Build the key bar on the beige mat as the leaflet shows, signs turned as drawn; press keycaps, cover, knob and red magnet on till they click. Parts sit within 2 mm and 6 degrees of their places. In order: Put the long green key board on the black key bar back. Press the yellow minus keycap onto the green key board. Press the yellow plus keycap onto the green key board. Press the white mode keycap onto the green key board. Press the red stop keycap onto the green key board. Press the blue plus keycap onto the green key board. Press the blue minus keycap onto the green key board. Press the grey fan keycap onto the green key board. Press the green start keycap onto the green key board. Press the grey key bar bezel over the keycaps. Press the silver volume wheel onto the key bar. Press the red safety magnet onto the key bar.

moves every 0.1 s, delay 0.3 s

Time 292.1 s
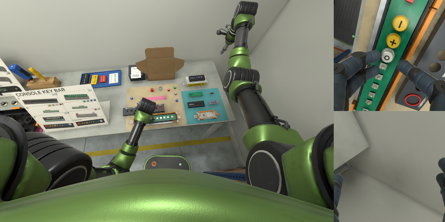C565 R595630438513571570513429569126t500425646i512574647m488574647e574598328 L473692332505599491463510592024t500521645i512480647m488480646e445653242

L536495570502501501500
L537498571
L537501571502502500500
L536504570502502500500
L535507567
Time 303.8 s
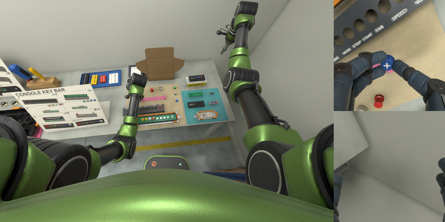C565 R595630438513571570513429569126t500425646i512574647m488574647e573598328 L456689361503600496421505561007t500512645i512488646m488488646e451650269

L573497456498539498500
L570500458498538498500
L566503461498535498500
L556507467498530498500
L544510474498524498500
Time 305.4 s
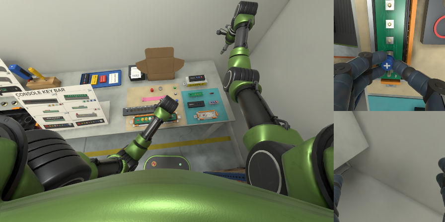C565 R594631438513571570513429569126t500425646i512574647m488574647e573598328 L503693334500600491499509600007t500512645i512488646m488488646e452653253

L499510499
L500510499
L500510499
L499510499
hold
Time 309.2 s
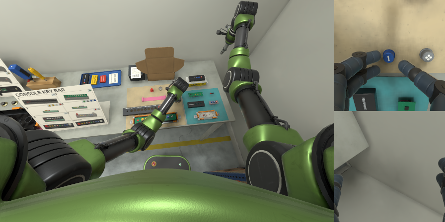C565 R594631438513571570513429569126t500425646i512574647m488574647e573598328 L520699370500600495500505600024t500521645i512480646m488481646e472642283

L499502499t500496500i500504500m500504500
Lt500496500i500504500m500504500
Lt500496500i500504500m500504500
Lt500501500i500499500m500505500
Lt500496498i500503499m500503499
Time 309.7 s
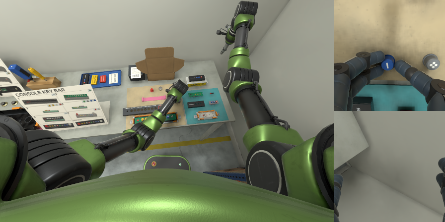C565 R594631438513571570513429569126t500425646i512574647m488574647e573598328 L520703370500600495499505600013t500516645i512486646m488486646e472642283

Lt500491496i500507497m500506497
Lt500486494i500511496m500509496
L499494499t500491497i500506498m500505498
L499484499i500506498m500505498
L496472493500501500500m500506497
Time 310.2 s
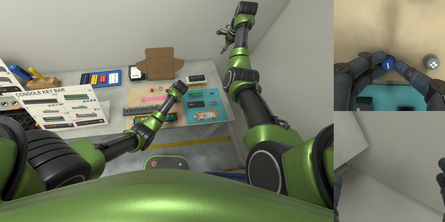C565 R594631438513571570513429569126t500425646i512574647m488574647e573598328 L520703370500600496499504600009t500514645i512488646m488489646e472642283

L489464483500502500500i500507497
L480464468499504500500m500507497
L471470453498505501500t500490496i500508497m500508497
L464478443498506501500t500489495i500509496m500509496
L460485438498506501500
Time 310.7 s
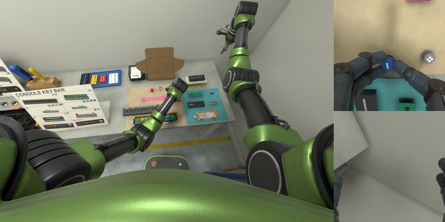C565 R594631438513571570513429569126t500425646i512574647m488574647e573598328 L519696368500600496500504600008t500513645i512488646m488488646e471643281

L461492439498506500500t500488495i500510496
L464498443498506500500
L470505452498505500500
L477511463498504501500
L484512476
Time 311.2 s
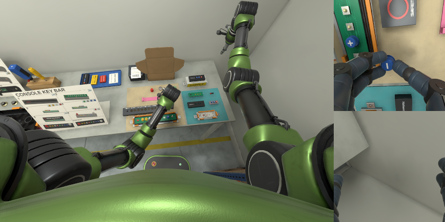C565 R594630438513571570513429569126t500425646i512574647m488574647e573598328 L506687347500600494508506600007t500512644i512488646m488488646e458651263

L491508487
L496504494499501500500
hold
hold
hold
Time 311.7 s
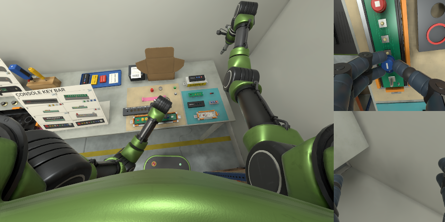C565 R595630438513571570513429569126t500425646i512574647m488574647e574598328 L498691333499600492513508599007t500512644i512488646m488488646e450653250

L499506499500498500500
L499512499500497500500
L499515499500497500500
L499514499
L500512498
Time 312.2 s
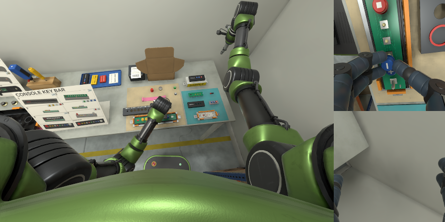C565 R595631438513571570513429569126t500425646i512574647m488574647e573598328 L497692333499600492512508599007t500512644i512488646m488488646e449653249

L500510499
L499510499
L499510499
Lt500490496m500510496
hold
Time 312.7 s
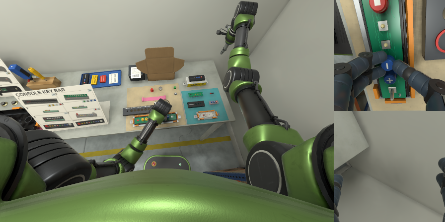C565 R595630438513571570513429569126t500425646i512574647m488574647e573598328 L497697333499600492510508599007t500512644i512488646m488488646e449653249

hold
L499503498t500493498i500508498m500508498
L499500498t500498499i500503499m500503499
L499500498t500501500i500499500m500499500
L499500498t500502500i500498500m500498500
L499499499t500503500i500497500m500497500
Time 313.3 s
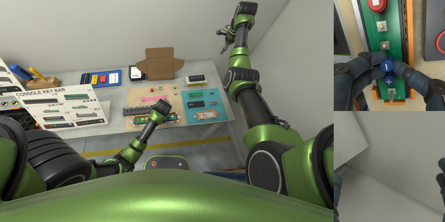C565 R595631438513571570513429569126t500425646i512574647m488574647e573598329 L497698334499600492510508599007t500512644i512488646m488488646e449654249

L499498499t500503500i500497500m500497500
L499494499m500497500
L500489500t500502500i500497500m500497500
L501480504t500503501m500497501
L504473510t500504501i500497500
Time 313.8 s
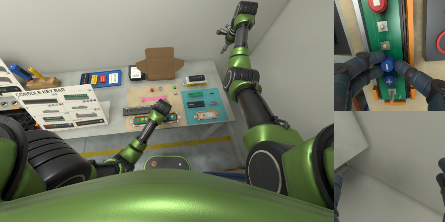C565 R594630438513571570513429569126t500425646i512574647m488574647e573598328 L497698333499600491510509599014t500516644i512484646m488485646e449653248

L511473527501499500500m500498500
L519477545501498500500t500502501i500499501m500498500
L524485560501497500500i500499501
L528491568501497500500
L529497572
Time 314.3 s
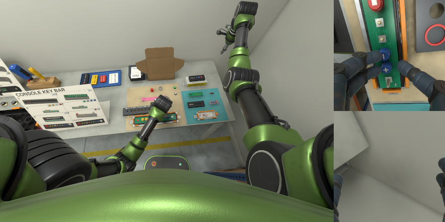C565 R595630438513571570513429569126t500425646i512574647m488574647e573598328 L499690336499600492510508599021t500520645i512481646m488481646e451653253

L529502572502498499500
L527506569503498499500
L525510563503497499500
L520514552
L515517540
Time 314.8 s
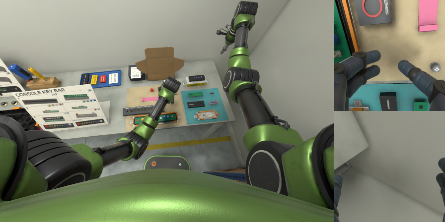C565 R594631438513571570513429569126t500425646i512574647m488574647e573598328 L509687363499600492507508599024t500521646i512480647m488480646e465646276

L509513524
hold
hold
hold
hold
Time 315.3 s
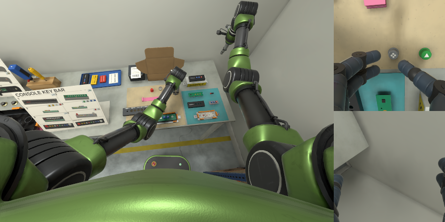C565 R594631438513571570513429569126t500425646i512574647m488574647e573598328 L518693384500600494504506600024t500521646i512480647m488480646e474635294

L499500499
L499506499
L499516499
L499523498501499500500
L500525498
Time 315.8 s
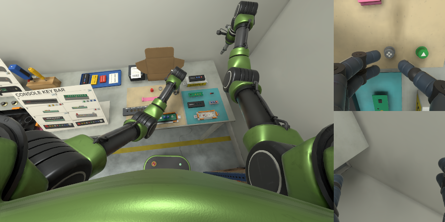C565 R594631438513571570513429569126t500425646i512574647m488574647e573598328 L518694385500600495504505600024t500521646i512480647m488480646e475635295

L500520498t500495500i500506500m500504500
L499513499
L499507499t500495500i500506500m500504500
Lt500495500i500506500m500505500
Lt500495500i500506500
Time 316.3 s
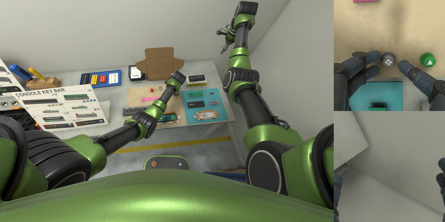C565 R594631438513571570513429569126t500425646i512574647m488574647e573598328 L518702385500600495503505600022t500520646i512481647m488481646e475634295

Lt500497500i500503500m500505500
Lt500500499i500501499m500505500
Lt500494498i500506498m500503499
Lt500489495i500510496m500506497
Lt500484494i500513495m500509496
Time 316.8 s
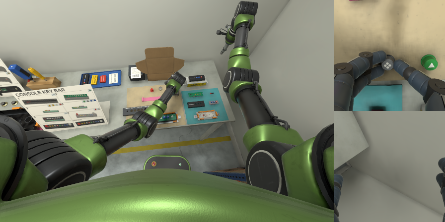C565 R594631438513571570513429569126t500425646i512574647m488574647e573598328 L518703385500600496503504600010t500514646i512487648m488487647e475634295

L499499499i500512495
L499489498t500486494
L497478496m500509496
L492468486
L485465472499500500500
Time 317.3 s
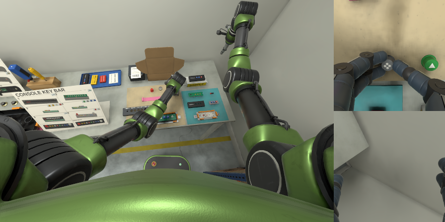C565 R594631438513571570513429569126t500425646i512574647m488574647e573598328 L518703385500600496503504600007t500512645i512489647m488488646e475634295

L476470454
L469475441498501500500
L465482433
L463487430498501500500
L463492429
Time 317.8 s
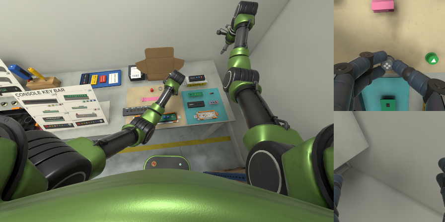C565 R594631438513571570513429569126t500425646i512574647m488574647e573598328 L515693378500600496503504600007t500512645i512489647m488488646e471640287

L463496430498501501500
L465500435497501501500
L469504442
L475509454
L482512466
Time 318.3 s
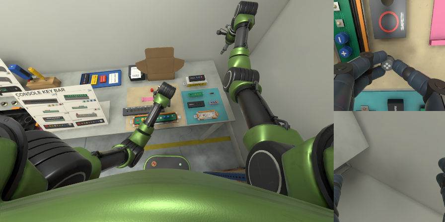C565 R595631438513571570513429569126t500425646i512574647m488574647e573598328 L501687351500600494504506600007t500512645i512489647m488488646e457651263

L489510479
hold
hold
hold
hold
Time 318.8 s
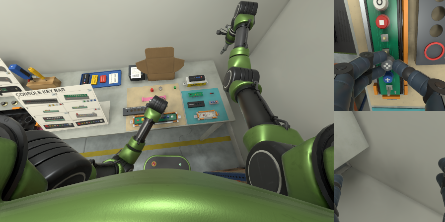C565 R595630438513571570513429569126t500425646i512574647m488574647e574598328 L491691333500600492505508600007t500512645i512489647m488488646e447654247

L499506499499500500500t500488495
L499512499
L499515499
L500514499
L500512499
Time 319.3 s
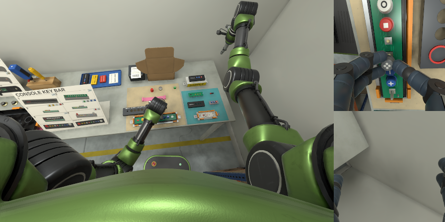C565 R595630438513571570513429569126t500425646i512574647m488574647e573598328 L491693332499600491505509599007t500512645i512489647m488488646e447654246

L500510499
L499510499
L499510498
L499510498
hold
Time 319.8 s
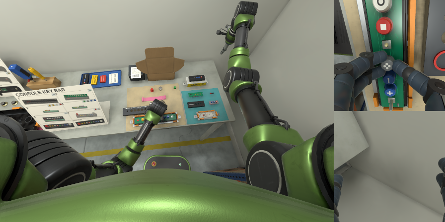C565 R595630438513571570513429569126t500425646i512574647m488574647e573598328 L491697332500600491505509599007t500512645i512489647m488488646e447654246

L499508498499500500500
hold
hold
L499504498t500491497i500509497m500507498
L499501498t500497499i500503499m500502499
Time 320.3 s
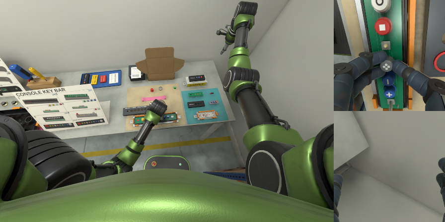C565 R595631438513571570513429569126t500425646i512574647m488574647e573598329 L491698333500600491505509599006t500511644i512488646m488488646e447654246

L499500498t500501500i500499500m500499500
Lt500502500i500498500m500498500
L499500498t500503500i500497500m500497500
L500499498t500504500i500496500m500496500
L500494498t500506500i500494500m500495500
L500489500t500505501
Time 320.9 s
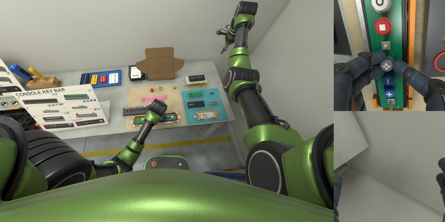C565 R595631438513571570513429569126t500425646i512574647m488574647e573598328 L491698332500600491505509599010t500513644i512486647m488486646e447654246

L501480505t500504501i500497500
L504474513500499500500m500499501
L512473531501497500500
L519478548501495500500
L525485563501494500500
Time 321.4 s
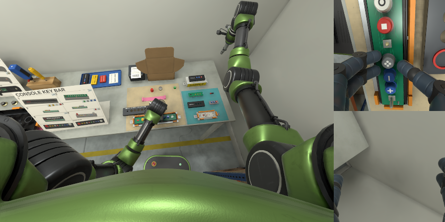C565 R595630438513571570513429569126t500425646i512574647m488574647e573598328 L491695333500600491505509599022t500520645i512480647m488481646e447654247

L528491571501494500500
L529495574502494500500
L529498575502494500500
L529501575502494500500
L529504574502493500500
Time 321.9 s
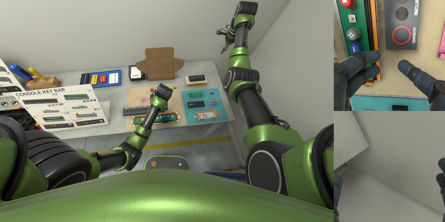C565 R595631438513571570513429569126t500425646i512574647m488574647e573598328 L499687352500600491499509600024t500521645i512480647m488480647e458651266

L527507571503493500500
L525510566503494499500
L521514555502495499500
L516516542502497499500
L510512525
